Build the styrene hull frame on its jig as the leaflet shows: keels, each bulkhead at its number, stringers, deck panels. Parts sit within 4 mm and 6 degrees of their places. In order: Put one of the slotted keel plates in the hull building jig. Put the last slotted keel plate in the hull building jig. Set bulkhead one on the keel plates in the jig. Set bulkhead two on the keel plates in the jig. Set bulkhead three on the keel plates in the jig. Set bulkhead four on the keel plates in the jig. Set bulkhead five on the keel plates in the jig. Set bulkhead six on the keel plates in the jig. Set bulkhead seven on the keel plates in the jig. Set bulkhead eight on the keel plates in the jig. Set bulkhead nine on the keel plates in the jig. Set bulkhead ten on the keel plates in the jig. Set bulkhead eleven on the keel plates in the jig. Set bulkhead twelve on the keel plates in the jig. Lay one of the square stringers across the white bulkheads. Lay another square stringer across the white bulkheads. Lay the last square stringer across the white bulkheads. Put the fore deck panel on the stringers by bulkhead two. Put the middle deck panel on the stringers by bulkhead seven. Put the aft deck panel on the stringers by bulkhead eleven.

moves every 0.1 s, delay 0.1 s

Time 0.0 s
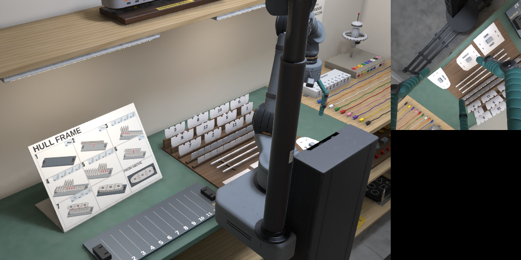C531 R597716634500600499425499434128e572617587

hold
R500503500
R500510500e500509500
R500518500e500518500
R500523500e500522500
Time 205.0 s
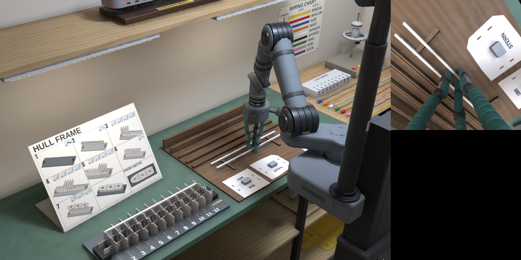C531 R561771661500600500566500425017e569644634

hold
hold
hold
hold
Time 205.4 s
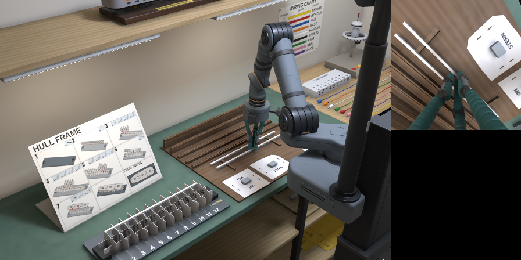C531 R561771661500600500566500425012e569644634

R500496500
R500489500
R497485497
R493486492
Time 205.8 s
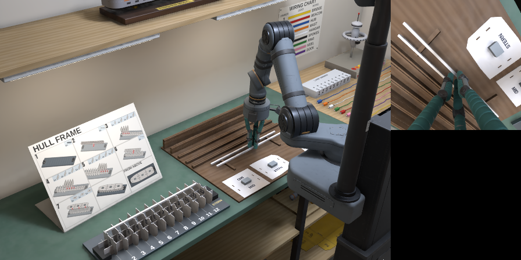C531 R560767660500600500566500425012e569642632

R486488483
R477488472
R471488464
R468489460
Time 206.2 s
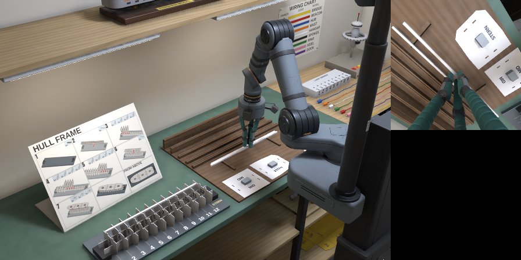C531 R551762650500600501566500425012e565638620

R467490460
R467490460
R467490460
R467490459
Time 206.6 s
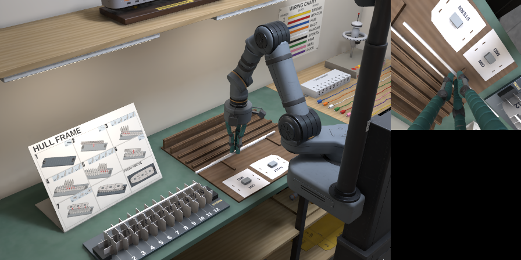C531 R536757630500600501566500425012e559635605

R466491459
R466493459
R466496459
R467498459499500501500
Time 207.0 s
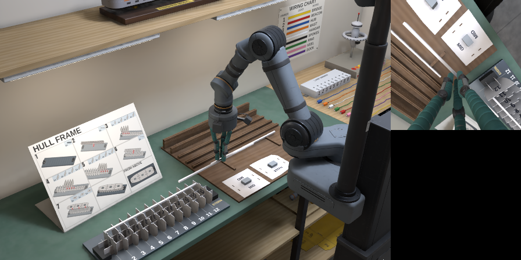C531 R523754614501600501566500425012e553635592

R467498458
R466499458e486508473
R466499459e485509474
R467499459e485509476
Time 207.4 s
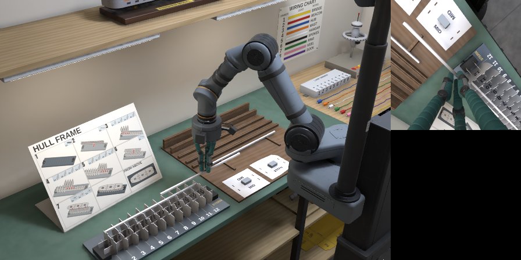C531 R506754594501600501566500424012e547638580

R467499459e484510477
R466499459e483511478
R466499459499500501500e483512478
R467499459e483514479
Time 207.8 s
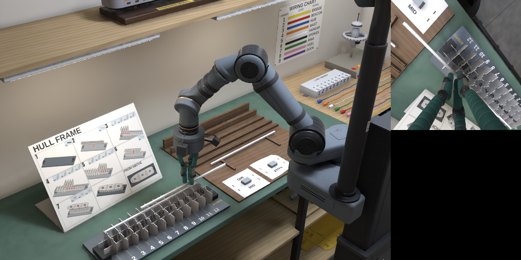C531 R494753578501600501565500424012e539643570

R469499461e484515480
R471500465
R475501471
R480502476
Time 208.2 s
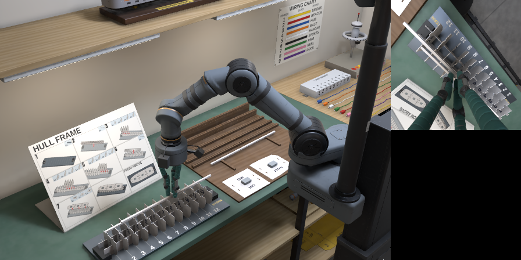C531 R480754561501600501565500424012e532650562

R485504482
R489506488
R494506493
hold
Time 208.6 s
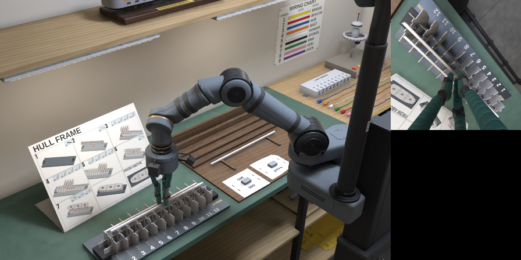C531 R477756557500600500565500424012e529654559

hold
hold
hold
hold
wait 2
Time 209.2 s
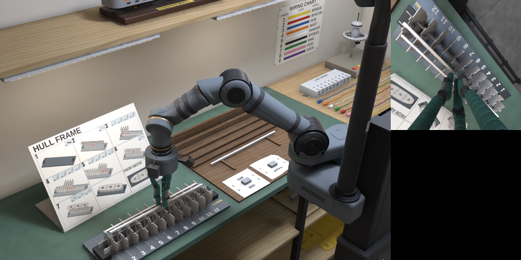C531 R477756557500600500565500424012e529654559

R499502500500500499500
R498505499501500499500
R498505499
R500504499
R501502500
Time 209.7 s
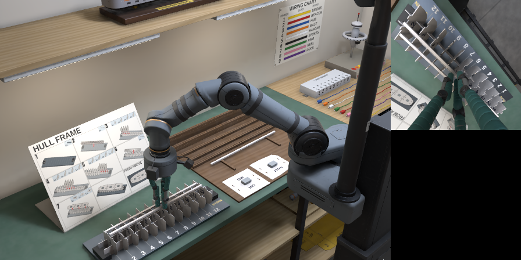C531 R476758556501600501565500424012e528656558

R500503501
R500503500
R500503500
R500502500
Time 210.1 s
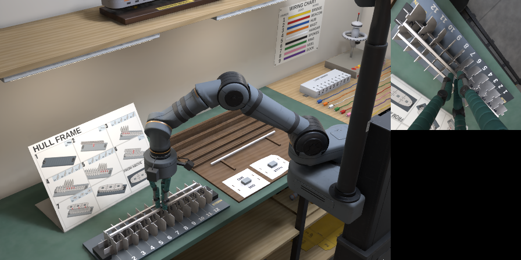C531 R476759556501600501565500424012e528656558

hold
hold
R500499500500500500510
R500499500500500500506
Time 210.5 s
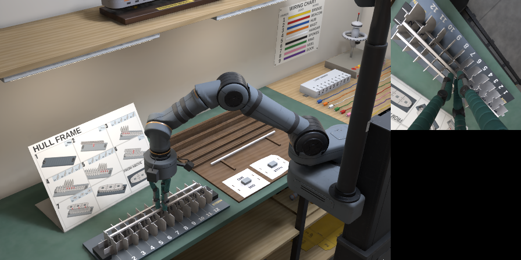C531 R476759556501600501566500424014e528656558

R500499500
R500497500
R500491500
R501485501
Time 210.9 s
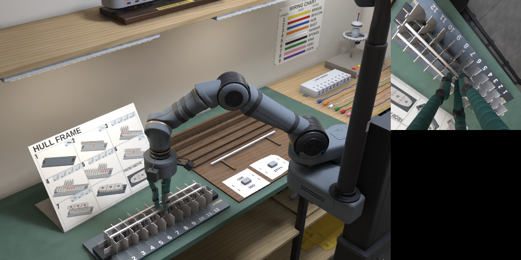C531 R476757556501600501566500424018e528655558

R504486505
R508490511
R516495523
R524499534
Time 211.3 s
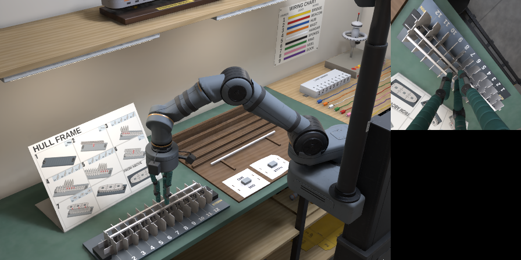C531 R479753560500600501566501425018e532650561

R529501541
R531502543
R532503544e516488521
R532504544
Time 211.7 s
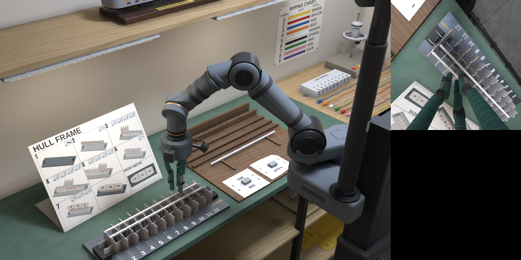C531 R493753580500600500565500424018e539643571

R532504543
R531504544
R531504545
R531504544
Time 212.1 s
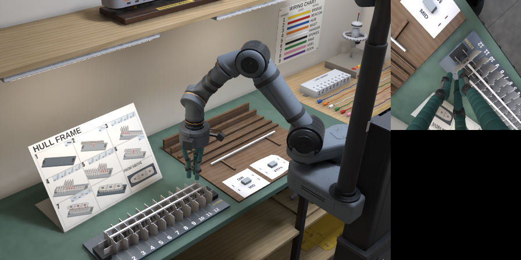C531 R507755599500600500566500425018e545639583

R531504543
R532505544
R532505544
R532505544
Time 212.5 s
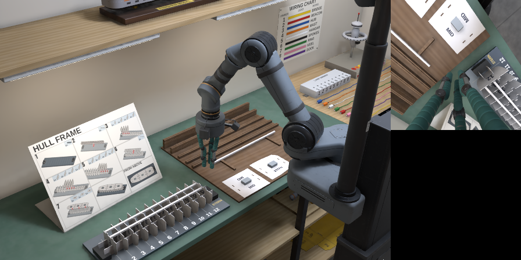C531 R520757618500600500566500425018e551637596

R532505544
R531504544e514502528
R531504543
R531504543
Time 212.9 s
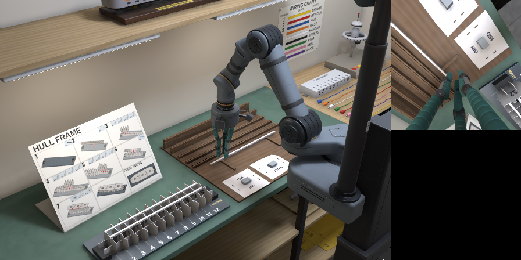C531 R532759635500600500566500425018e557638609

R532505544
R531505544
R529505540
R525504534
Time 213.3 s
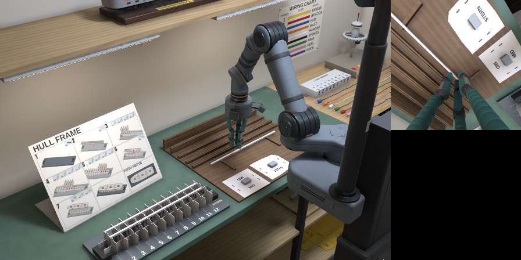C531 R546761654500600500566500425018e563640624

R520505528
R516506523
R512507517
R508508510
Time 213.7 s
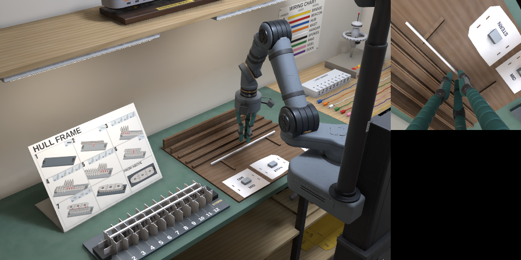C531 R554764666500600500566500425018e567642633

R503505505
hold
R500500500
hold
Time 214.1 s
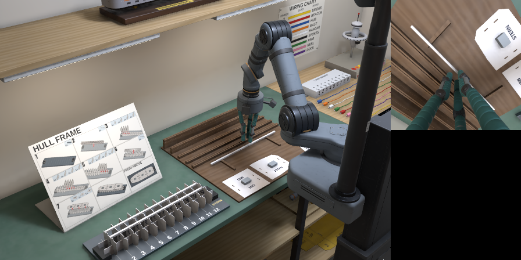C531 R555765667500600500566500425018e567643634

hold
hold
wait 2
R499507500500500500510
R499513500
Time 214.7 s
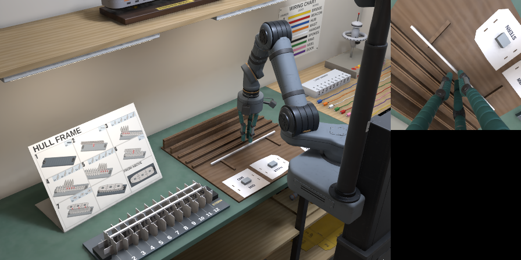C531 R555767667500600500566500425022e567644635

R500514500
R500511501
R500506500
hold
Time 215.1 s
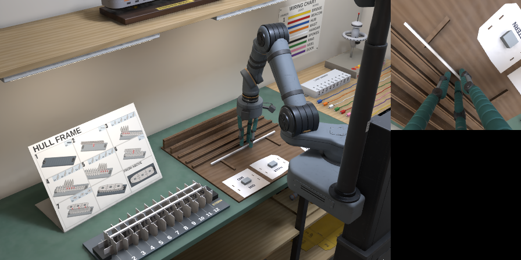C531 R555771667500600500566500425028e566647638

hold
hold
R500500500500500500472
hold
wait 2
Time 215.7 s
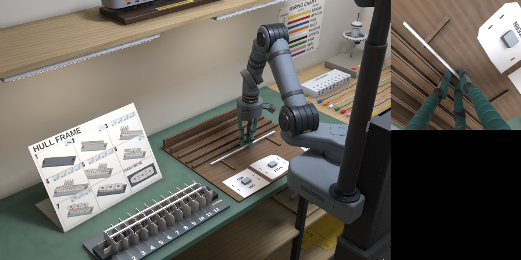C531 R555771667500600500566500425018e566647638

hold
hold
hold
hold
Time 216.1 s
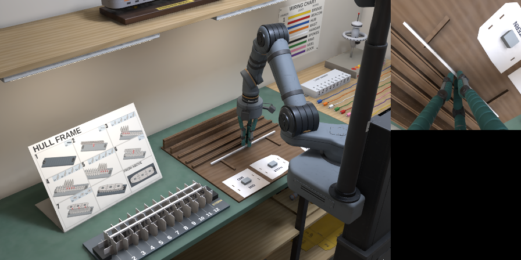C531 R555771667500600500566500425012e566647638

R500496500
R500489500
R498485496
R494486491
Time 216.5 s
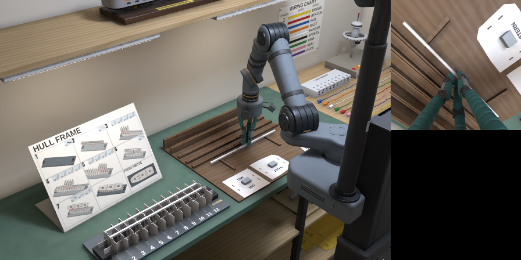C531 R555768667500600500566500424012e566644635

R487488480
R480489468
R474489460
R472490455e485493462
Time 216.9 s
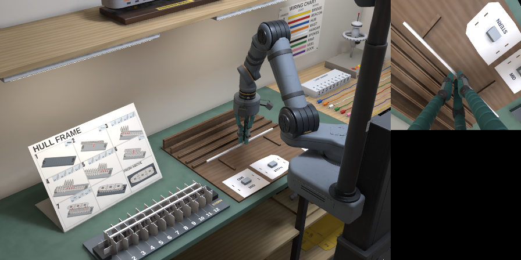C531 R548763657500600501565500424012e563639624

R472491455e486494462
R471492455499500501500e488494464
R471492455
R471492455
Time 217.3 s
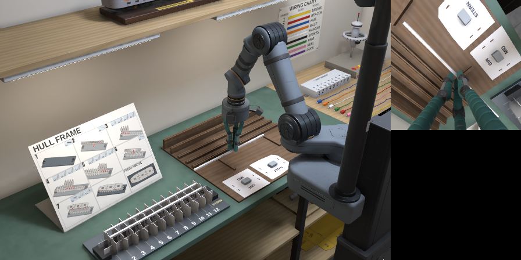C531 R536759637500600501566500425012e557637607

R471492454
R471492455
R471494455
R471495455
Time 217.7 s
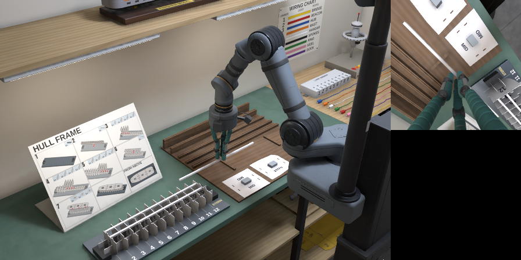C531 R522755615500600501566500425012e553635592

R471497454
R471498454
R471498454
R471499455
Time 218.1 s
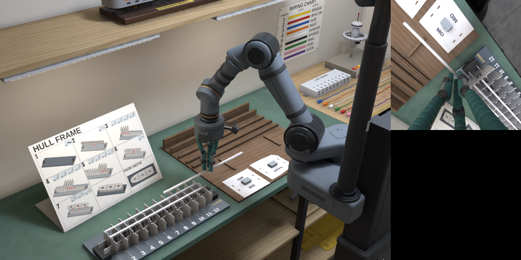C531 R509754595501600501566500424012e548637580

R471499455
R470499455
R470499454499500501500
R471499454
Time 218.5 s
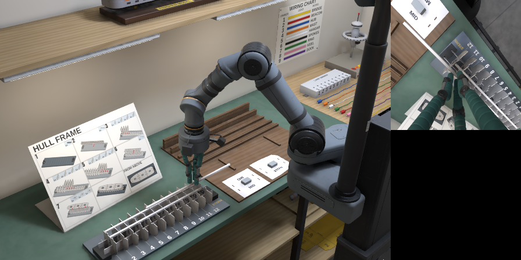C531 R497753575501600501565500424012e541641568

R473499457e488514475
R475499461e489515477
R479501466
R482502472
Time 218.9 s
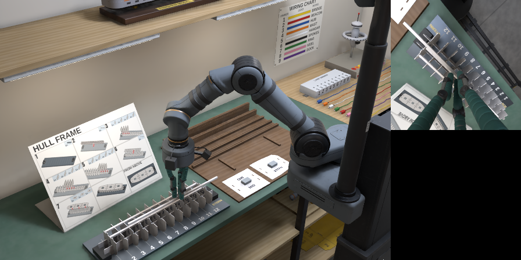C531 R486753558501600501565500424012e536647558

R486504480
R491506487
R495506493
R497503497
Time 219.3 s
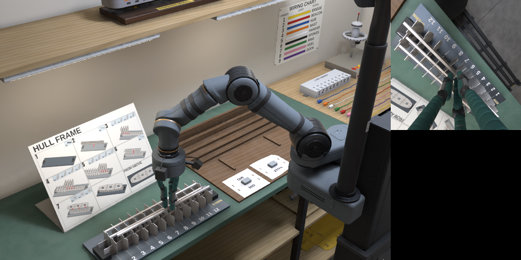C531 R482756551500600501566500424012e533651555

R500501499
hold
hold
hold
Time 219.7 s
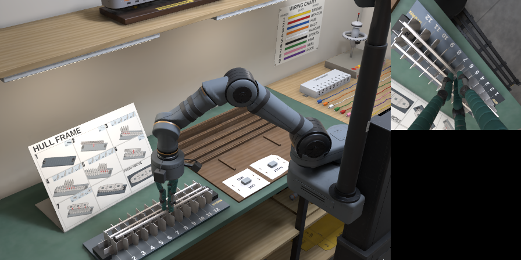C531 R482756551500600500566500424012e533651555

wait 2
R499502500500500499500
R498504500
R498505500
R499503500
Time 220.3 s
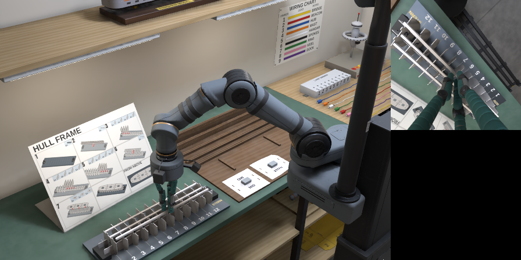C531 R481757551501600500566500424012e531653555

R500502500
R500503500
R500504500
R500503500
